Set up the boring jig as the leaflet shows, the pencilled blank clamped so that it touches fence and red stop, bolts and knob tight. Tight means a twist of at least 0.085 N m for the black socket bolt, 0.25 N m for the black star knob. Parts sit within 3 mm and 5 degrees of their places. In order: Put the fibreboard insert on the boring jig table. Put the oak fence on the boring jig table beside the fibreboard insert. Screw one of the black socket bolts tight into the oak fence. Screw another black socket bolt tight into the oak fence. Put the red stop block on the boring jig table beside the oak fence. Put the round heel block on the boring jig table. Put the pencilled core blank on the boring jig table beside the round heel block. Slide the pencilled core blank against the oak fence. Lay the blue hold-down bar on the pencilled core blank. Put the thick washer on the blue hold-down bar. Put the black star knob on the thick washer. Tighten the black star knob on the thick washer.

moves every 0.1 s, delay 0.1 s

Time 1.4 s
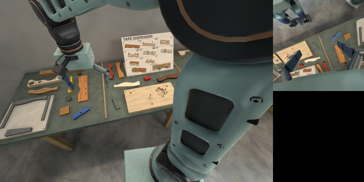C551 R451590328500600500401500489138e517497273

hold
R499500500
R498501500500499500460
R495510501500498500460
R490524502500496500460
R485537503500495500460
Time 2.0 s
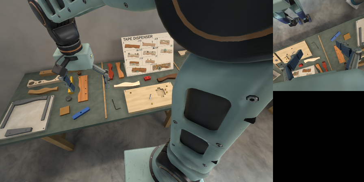C551 R450593328500600500401500487119e514498276

R482544504500494500466
R480548504500493500500
R480549503500492500500
R480550503501492501500
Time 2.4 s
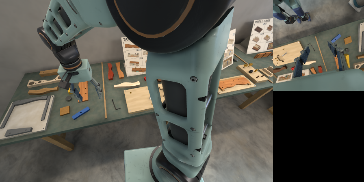C551 R442612330501600499403500477078e503503285

R481549504501493501500
R482545503501494501500
R483539503500494501500
R488529502500495501500
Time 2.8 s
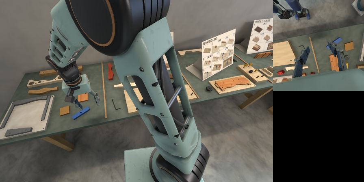C551 R434633331501600500405500467078e492510293

R493519502
R496509501501499501500
R498503500
R500501500
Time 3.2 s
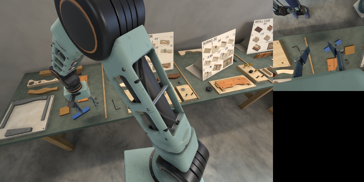C551 R431640332500600500407500464078e488513295

R500500500500500500500
hold
hold
B501502500
B502506500
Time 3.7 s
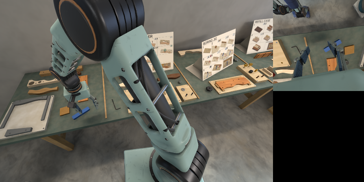C551 R431640331500600500407500464078e488513295

B503511500
B505516500
R500500500 B507522500
B509527500
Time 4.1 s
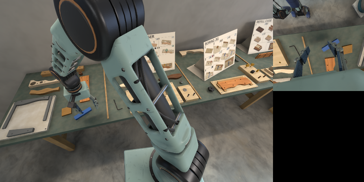C551 R431640332500600500407500464078e487513296

B510530500
B511533500
B512535500
B512536500
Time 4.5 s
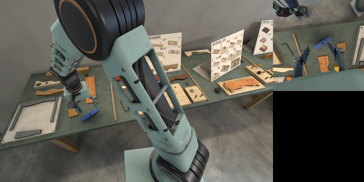C551 R431640332500600500407500464078e486513296

B512535500
B512535499
B511534499
B510531500
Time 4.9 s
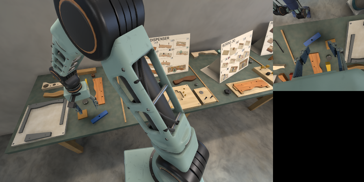C551 R431640331500600500407500464078e487513296

B509528500
B508524500
B506519500
B505514500
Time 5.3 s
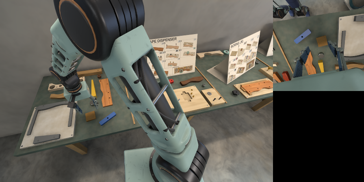C551 R431640331500600500407500464078e488513295

B503508500
hold
hold
hold
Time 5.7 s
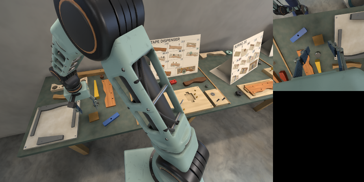C551 R431640332500600500407500464078e488513295

hold
R500501500500500500494
R500504500
R500510500
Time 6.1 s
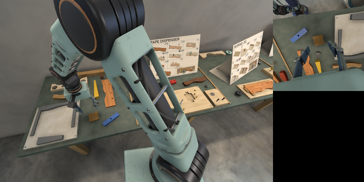C551 R431640332500600500407500464074e488513296

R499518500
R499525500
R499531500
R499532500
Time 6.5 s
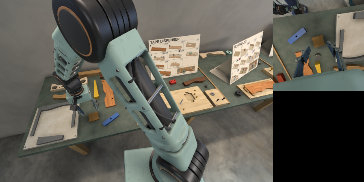C551 R431649332500600500407500464072e483518299

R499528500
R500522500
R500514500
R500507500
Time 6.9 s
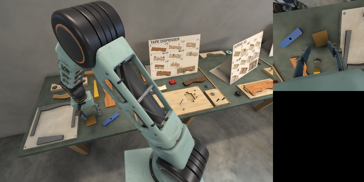C551 R431660331500600500407500464072e479523302

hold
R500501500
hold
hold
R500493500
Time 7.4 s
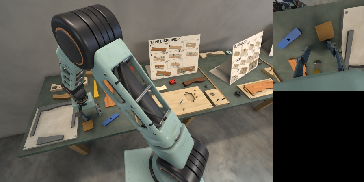C551 R431661331500600500407500464072e479523302

R500486499500502500506
R499479496500512500500
R498477492500523500500
R496482488500534500500
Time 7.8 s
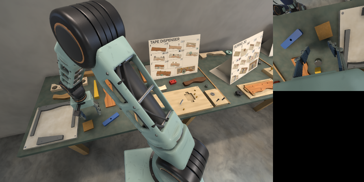C551 R430655330500600500403500476078e481519297

R495490485500541500500
R495496484500544500500
R495499484500545500500
R495500485500545500500
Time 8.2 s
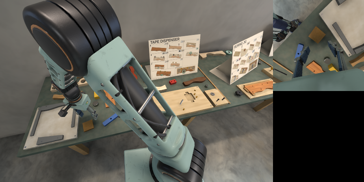C551 R429651324500600500407500536078e478517288

R495501486500543500500
R496504486499540500500
R496506488499534500500
R498508493500522500500
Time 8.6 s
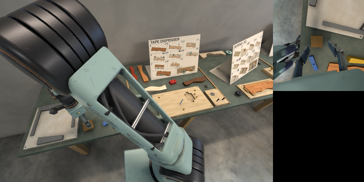C551 R427652318500600500446500584078e474517281

R499509497500510500500
R500506499500503500500
hold
hold
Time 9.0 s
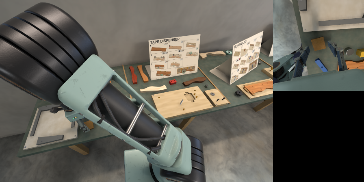C551 R426654317500600500459500591078e473519280

R500504500500500500494
R500509500
R501513501
R501514501
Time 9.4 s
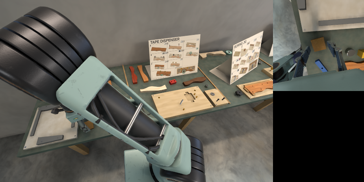C551 R427658317500600500459500591072e471520281

R501511500
R500507500
hold
hold
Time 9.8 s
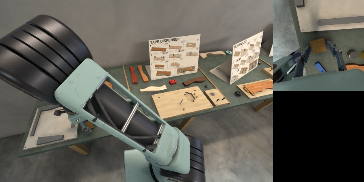C551 R427661317500600500459500591072e469522282

R500500500
hold
R500500500500500500471
hold
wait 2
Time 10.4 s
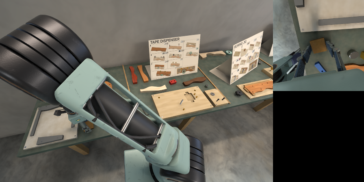C551 R427661317500600500459500591057e469522282

R500499500
R500494500
R500487500
R502476500
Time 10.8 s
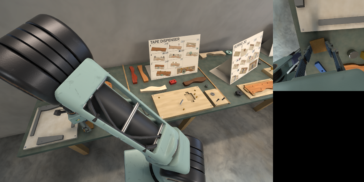C551 R427659317500600500459500591057e471521281

R506466502
R516461505
R527461508500501499500
R539470511
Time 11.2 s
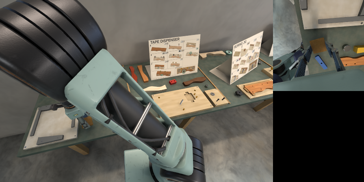C551 R432645319499600500459499591057e482511278

R546481514499502499500
R550492515499502499500
R552497516500502499500
R552500515
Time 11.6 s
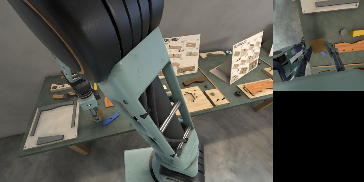C551 R451637324500600500461500592057e495504279

R552500515500502499500
R552500516500502500500
R552500516500502500500
R552500516500502499500
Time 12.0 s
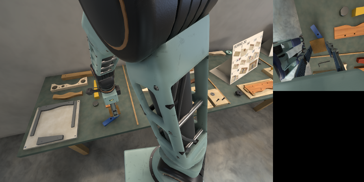C551 R474637331499600500464500593057e506501281

R551500515500502499500
R552500516500502499500
R552500516
R553501515500502499500
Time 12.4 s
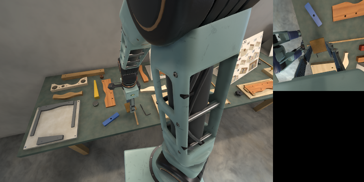C551 R497637338499600500466500594057e513500284

R552501515
R551500516501502499500
R551500516500502499500
R552500516500502499500
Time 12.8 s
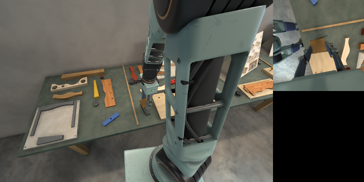C551 R519637345499600500469500595057e518500289

R552500516
R552500516501502500500
R552500515
R552500515500502499500
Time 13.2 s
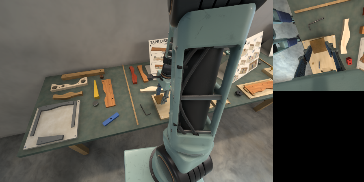C551 R542637351499600500471500596057e523503297

R551499516500502499500
R551500516500502499500
R552500515501502499500
R552501515501502499500
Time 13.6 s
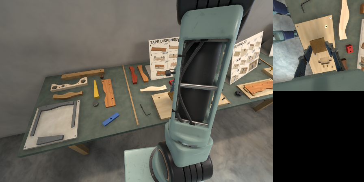C551 R564637358499600499474500596057e530508307

R551502515500502500500
R548508515
R544514514501501499500
R533520510501501499500e516520522
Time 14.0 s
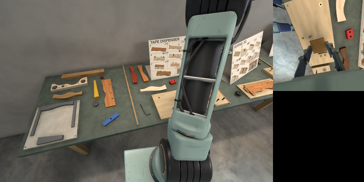C551 R586640365499600499476501597057e540516318

R519523506501501499500
R508521503
R502514501
R500506499
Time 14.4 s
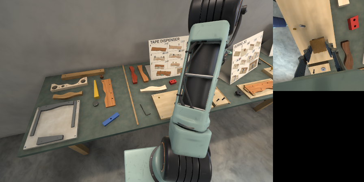C551 R594649367499600500477500597057e543521324

hold
hold
R501500502
R501502503
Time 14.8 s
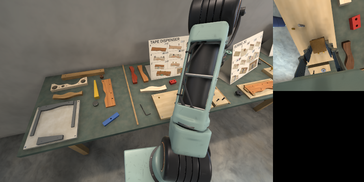C551 R594650367500600500477500597057e544521324

R501507503
R500512501
R500513500
R500511500
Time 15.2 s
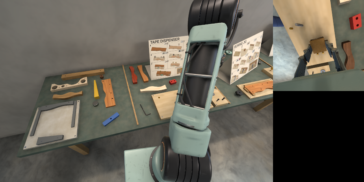C551 R594653368500600500477500597057e545524326

R500507500
R500505500
R500503500
hold
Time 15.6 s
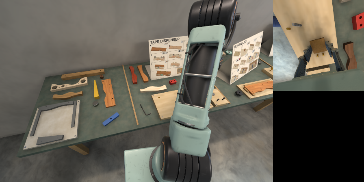C551 R594656368500600500477500597057e545525327

hold
R500500500
hold
hold
R500500500500500500513
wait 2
